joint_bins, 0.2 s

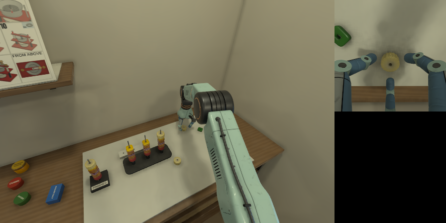R joints 20 55 58 2 62 -81, 614 -224 48, 0 1 -100, 50 87 1, 59, tips 0 -37 147, 33 19 147, -33 19 146. Torso joints 309. Base. Camera 48 172 695, 71 -35 -61, -44 -90 0

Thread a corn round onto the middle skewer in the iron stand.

128 129 131 128 123 128 91 128 132 128 125 126 128 131 127 128 128 128 128 128
